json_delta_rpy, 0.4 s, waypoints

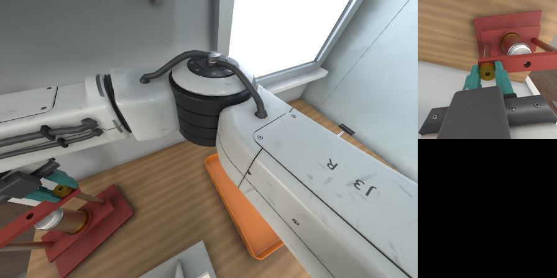R 641 513 225, 0 0 -100, -72 69 0, 28. Base. Head -6 54. Camera 515 188 549, 58 -6 -81, -10 -99 0

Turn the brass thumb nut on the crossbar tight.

{"arm": {"position": {"x": 0.2, "y": 0.1, "z": -0.4}, "rotation": {"roll": 0.0, "pitch": 0.0, "yaw": -48.1}, "grip": 0.21}, "base": {"forward": 0.2, "left": -0.1, "turn_left": 0.0}}
